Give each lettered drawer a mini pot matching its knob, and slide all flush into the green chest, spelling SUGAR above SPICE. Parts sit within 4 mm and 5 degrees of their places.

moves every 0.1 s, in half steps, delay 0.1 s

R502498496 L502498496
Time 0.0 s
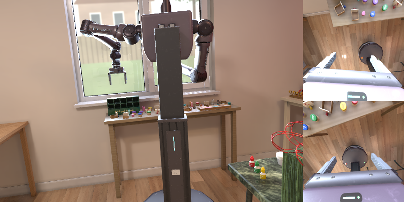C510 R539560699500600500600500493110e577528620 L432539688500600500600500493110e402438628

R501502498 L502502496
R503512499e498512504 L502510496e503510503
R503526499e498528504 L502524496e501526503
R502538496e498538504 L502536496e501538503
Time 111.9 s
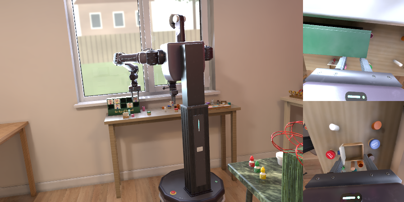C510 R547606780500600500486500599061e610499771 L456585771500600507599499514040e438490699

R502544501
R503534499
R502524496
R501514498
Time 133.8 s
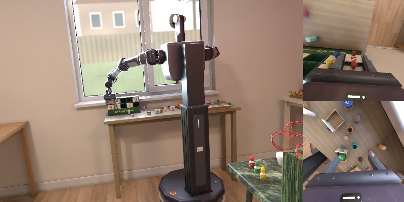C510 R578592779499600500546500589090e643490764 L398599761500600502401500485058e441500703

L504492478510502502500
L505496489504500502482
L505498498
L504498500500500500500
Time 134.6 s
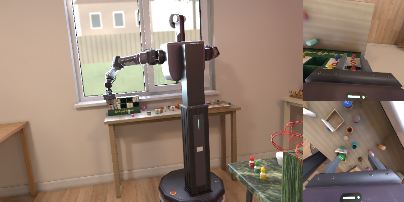C510 R577592779500600500546500589090e642490764 L398598758499600507401500486040e436497695

L501498512
L501498522
L502496521
L501496512
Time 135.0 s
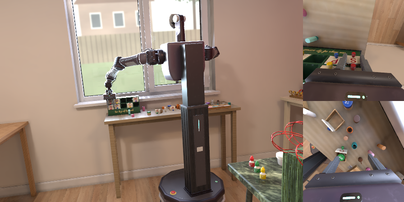C510 R577592779500600500546500589090e642490764 L398598762499600506401500486040e439499700

hold
hold
L503496497
hold
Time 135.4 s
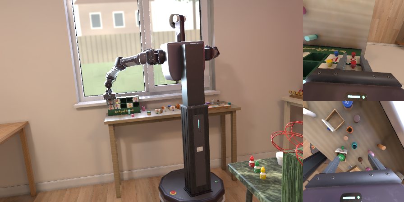C510 R577592779500600500546500589090e642490764 L397598762499600507401500486040e440499701

L504498495
L507498479
L510498460500500500506
L517498440
L531498428500496500500
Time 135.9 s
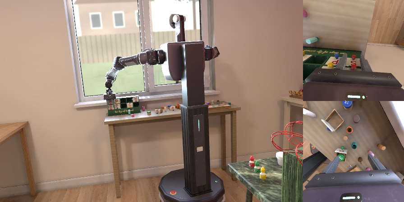C510 R577592779500600500546500589090e642490764 L399598757499600506401500486040e434496691

L557496447500484500500
L583496472500470500500
L605498491498460499500
L616500496496454498500
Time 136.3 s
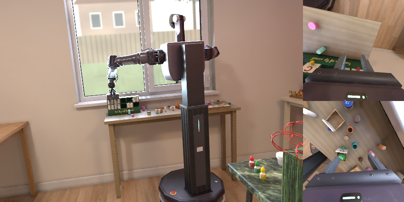C510 R577592779500600500546500589090e642490764 L416598747497600506406500466046e430495677

L620498498496452498500
L619498495497450497500
L618498497499450497500
L619502495499450497500e510510535
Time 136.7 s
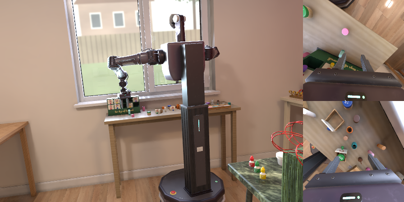C510 R577592779500600500546500589090e642490764 L439598747497600503422500437046e430498679

L620506498497450497500e515512549
L620512498497450497500e519516555
L618516497499450497500
L612518497499452497500
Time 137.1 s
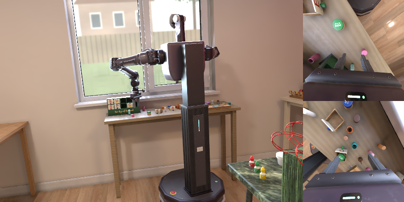C510 R577592779500600500546500589090e642490764 L466600747498600501451500413046e434501689

L592518496499458497500
L570516497499466497500
L547510499499480497500
L527504499
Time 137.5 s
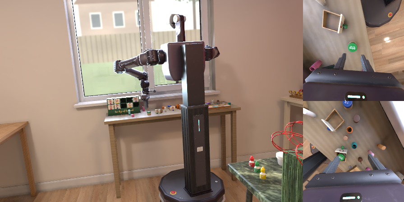C510 R577592779500600500546500589090e642490764 L484604746500600500478500402046e439506697

L510500498
hold
hold
hold
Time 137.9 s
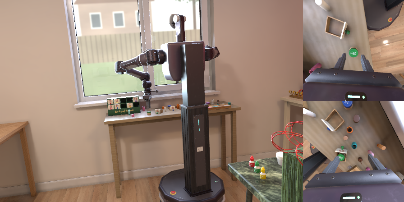C510 R577592779500600500546500589090e642490764 L486604747500600500479500402046e439507698

hold
hold
hold
L498500499
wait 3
L501518498
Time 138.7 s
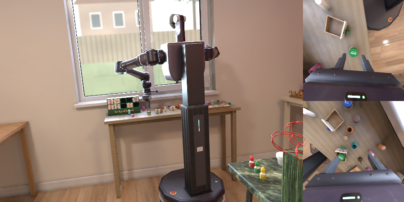C510 R577592779500600500546500589090e642490764 L486605747500600500479500402046e439507698

L501536498
L501536498
L498528499
L501518498
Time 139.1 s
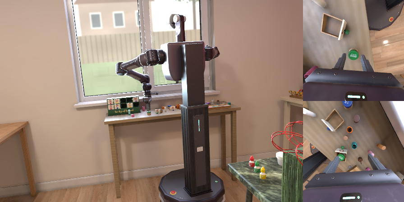C510 R577592779500600500546500589090e642490764 L486611747500600499479500402046e440510699

L501510498502500501484
L501504498
hold
hold
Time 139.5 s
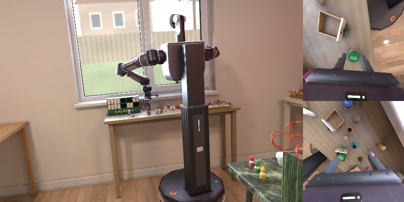C510 R577592779500600500546500589090e642490764 L486614747500600500479500402046e441511699

hold
hold
L501496498
L501476498
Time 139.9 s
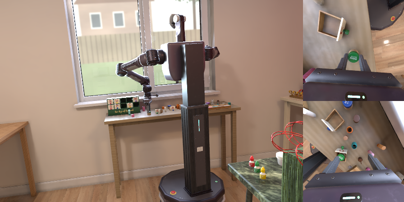C510 R577592779500600500546500589090e642490764 L486614747500600500479500402034e440511699

L501452498500498500495
L509434504500496500500e497470507
L520430509500490500500e503470517
L534452516500464500500e517478534
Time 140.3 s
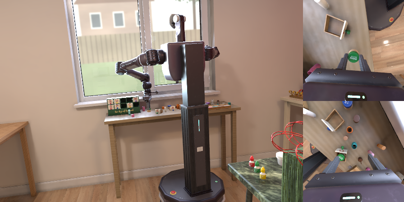C510 R577592779500600500546500589090e642490764 L487602748500600501481501402034e439505699

L548480524498436499500e530490549
L560496532500418500500e544492562
L567500536500408500500e547500559
L562500533500404500500e548502553
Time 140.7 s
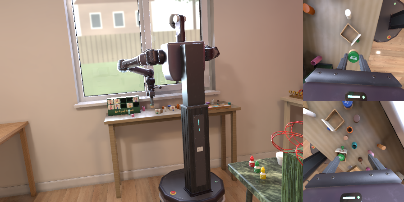C510 R577592779500600500546500589090e642490764 L499598754500600500532500405034e448503711

L553502524500406500500e542506542
L540502518502420501500e531508528
L527502513500438500500e525496523
L516500508501464498500e518490517
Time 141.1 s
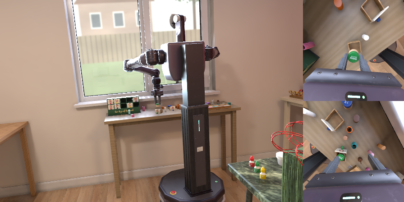C510 R578592779499600500546500589090e642490764 L510599759500600500583500444034e455504719

L509500504501486498500
L504500500
hold
hold
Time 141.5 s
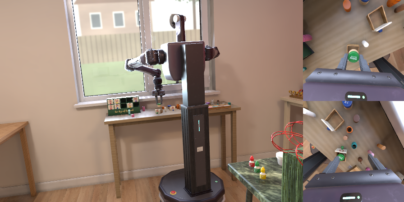C510 R578592779499600500546500589090e642490764 L512599761501600500589499454034e456503719

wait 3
L495528491499498502500
L491554487
L490556489
L493544492
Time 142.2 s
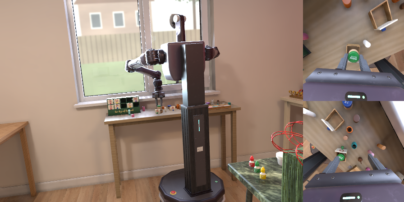C510 R578592779499600500546500589090e642490764 L510607759500600499589500455034e457508719

L498528495
L499512497502500501525
L499504497
hold
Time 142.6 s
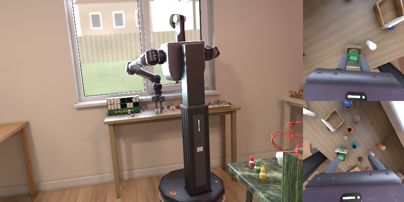C510 R577592779499600500546500589090e642490764 L510613759499600500589500455034e458510719

hold
hold
hold
L498498495
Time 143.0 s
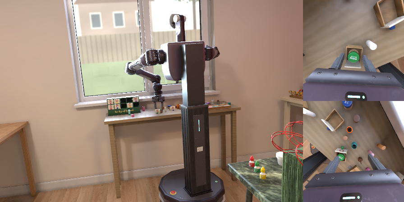C510 R577592779499600500546500589090e642490764 L510613759499600500589500455059e458510719

L490502478
L483506461
L482504463
L486502474501500498486
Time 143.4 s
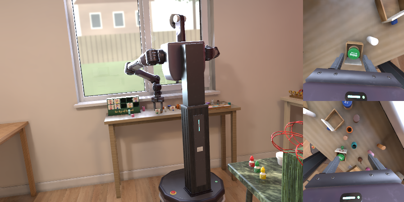C510 R578592779499600500546500589090e642490764 L507614753499600500589500455059e453511715

L493502486
hold
hold
hold
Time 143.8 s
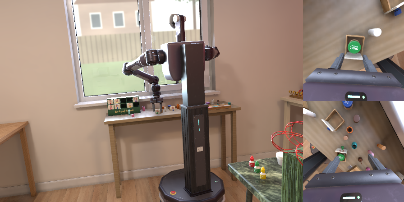C510 R577592779499600500546500589090e642490764 L506614751500600500589500455052e452511713

hold
L501494498e504494506
L499474497500500500492e499480506
L496452498e491472500
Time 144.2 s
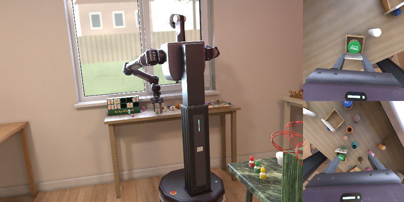C510 R577592779500600500546500589090e642490764 L506613751500600500589500455051e452509714

L484436497500498500500
L467430496500494500500
L438450496500478500500
L410478494500462500500
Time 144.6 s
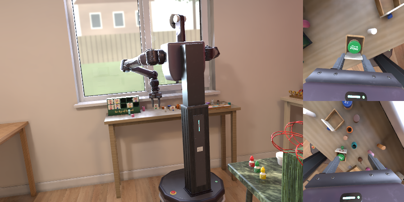C510 R578592779499600500546500589090e642490764 L501599751500600501591500459051e445502708

L393494493500452500500
L389496493500448500500
L390496491500448500500e469490444
L393498493499454502500e477488454
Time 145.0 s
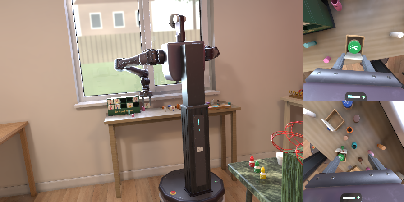C510 R577592779500600500546500589090e642490764 L477598750500600500600500495051e435500693

L414498504500472500500
L439498518502488501500
L466498522
L488498521
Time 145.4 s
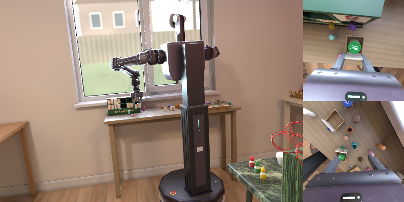C510 R577592779500600500546500589090e642490764 L459598752500600500599500514051e434499689

L499498511
L502498501500500500500
hold
hold
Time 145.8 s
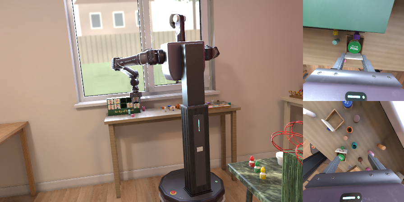C510 R577592779500600500546500589090e642490764 L459598754500600500599500514051e434499691

L503498499
hold
hold
L501498498
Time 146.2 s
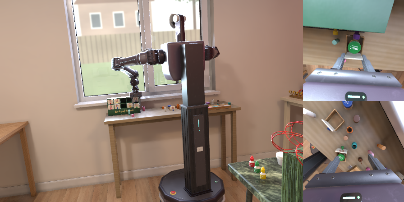C510 R577592779500600500546500589090e642490764 L459598754500600500599500514051e434499691

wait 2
L500498504
L500500513
L500500529
L497500540
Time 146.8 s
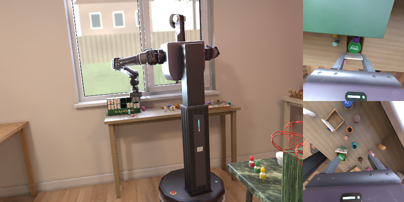C510 R577592779500600500546500589090e642490764 L458598758500600500599500514051e436500694

L495500548
L495500548
L496498538
L497498525500500500510
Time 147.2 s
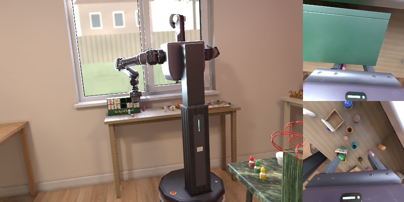C510 R577592779500600500546500589090e642490764 L457599768500600500599500514051e440500702

L499498511500500500507
hold
L501498498
hold
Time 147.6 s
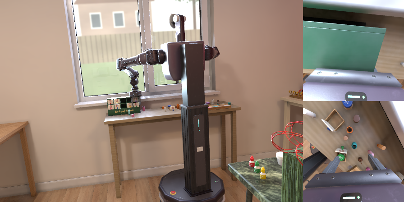C510 R577592779500600500546500589090e642490764 L457599770500600500599500514061e441501703

hold
L502498496502500501500
L503498484508500502500
L504496473513500501500e476492462
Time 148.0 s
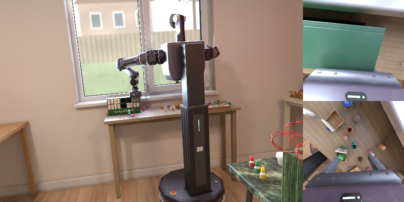C510 R577592779500600500546500589090e642490764 L457598769499600502599500514058e440501701

L501496478511500501500
L502496490
hold
hold
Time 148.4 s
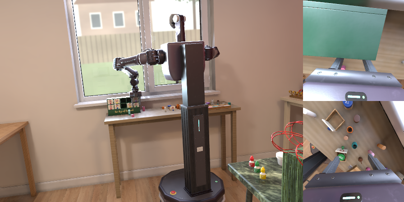C510 R577592779500600500546500589090e642490764 L457598766499600507599500514058e437499696

hold
L500498496500500500482
L500498496
hold
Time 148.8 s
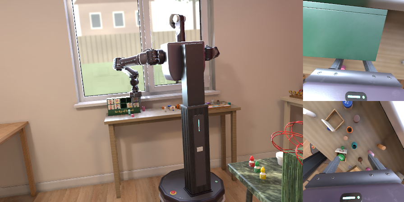C510 R577592779500600500546500589090e642490764 L457598766499600507599500514058e437499696

hold
hold
hold
L500498500
L499498511
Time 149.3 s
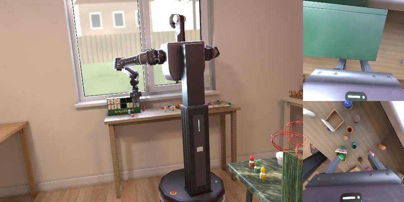C510 R577592779500600500546500589090e642490764 L457598766499600507599500514040e437499696

L498498523
L499498522
L500498513
L500498504
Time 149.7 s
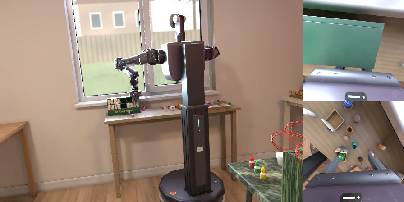C510 R577592779500600500546500589090e642490764 L457598770499600507599500514040e439500700

L500498500
hold
hold
L505498480
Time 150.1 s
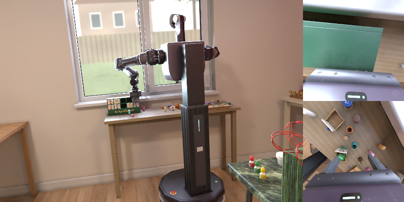C510 R577592779500600500546500589090e642490764 L457598771499600507599500514040e439500700

L507498461500500500519
L512500441500502500500
L515498430500508500500
L522498433500530500500
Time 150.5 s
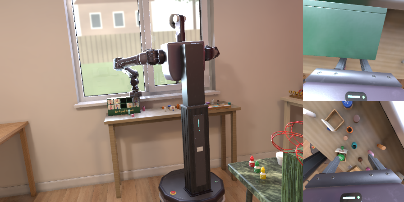C510 R577592779500600500546500589090e642490764 L459598761499600507599500512050e434500691

L529498443500554500500e489490475
L533500452497574501500e493488486
L537500453497584501500e498492495
L539498454497588501500e499492497
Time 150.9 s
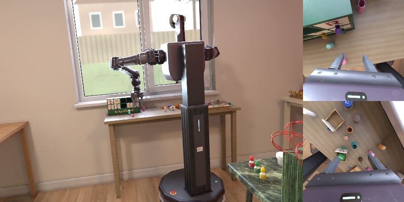C510 R577592779500600500546500589090e642490764 L465598749502600506594500467059e432497686

L536498455497588503500e501494503
L533502462497590503500e501494507
L529506467497590501500e504496511
L523510473499588502500e505496513
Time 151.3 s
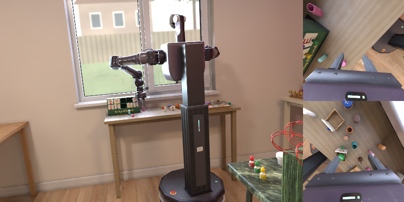C510 R577592779500600500546500589090e642490764 L472599740503600502552500414059e432496686

L519512478500586504500
L515512483500574504500
L510512487499558502500
L507508490499534502500
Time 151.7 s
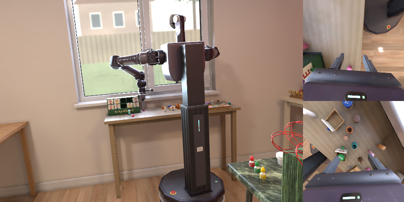C510 R577592779500600500546500589090e642490764 L476601736501600500494500400059e433496688

L505504494
L503502495500502500500
hold
L501498498
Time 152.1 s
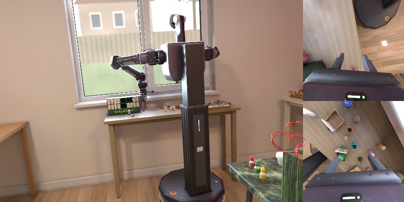C510 R577592779500600500546500589090e642490764 L477603735500600500484500401059e433496688

hold
hold
B500497493
B499491481
B498483467
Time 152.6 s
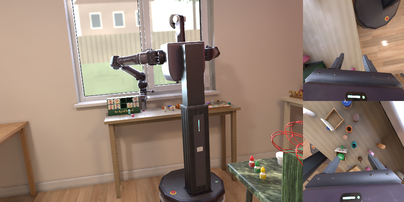C510 R581592779500600500548500588090e647490762 L480603737501600500481500402059e435496692

B497477455
B496472444
B496468436
B495465431
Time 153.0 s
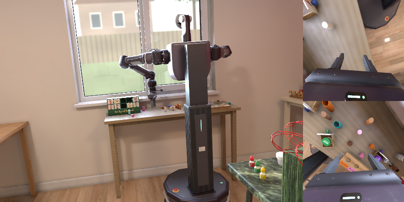C510 R613592776500600500562500579090e674490748 L506603752500600500465500406059e454496715

R499498497500500500500 B495465429
B494465429
B495466431
L499498497 B495468436
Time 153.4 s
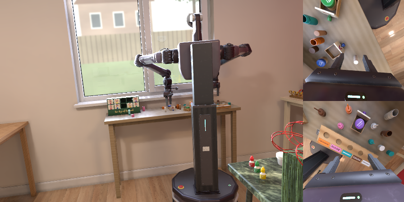C510 R653592764500600500578500563090e706490724 L543603764500600500445500416059e484496739

R499498497 B496472444
B497477454
B498483465
B499490478
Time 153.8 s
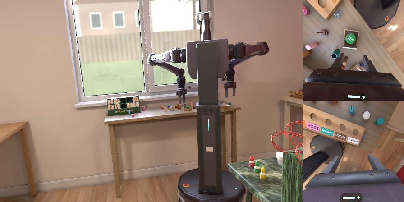C510 R679592750499600501587500550090e724490703 L571602767500600500433500426059e507496751

B500496491
hold
hold
hold
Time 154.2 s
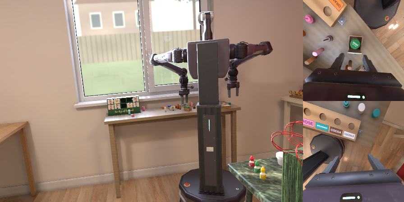C510 R679592750500600500587500550090e726490701 L571603768500600500433500426059e509496752

hold
hold
hold
hold
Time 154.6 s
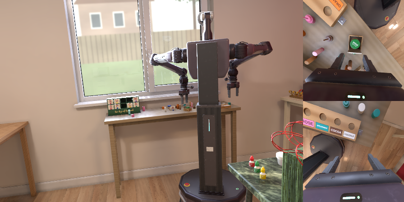C510 R680592749500600500587500549090e726490701 L572602767500600500432500426059e509496752

hold
R513498495 L497522497
R528498491 L498544495
R529498489 L501544494
R522498490 L502534496
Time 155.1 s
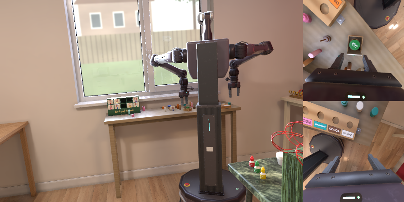C510 R684592748500600500587500549090e728490698 L571609767500600499432500426059e511500753

R511498494 L499524497
R503498497 L498514499502498501486
L498506499
hold
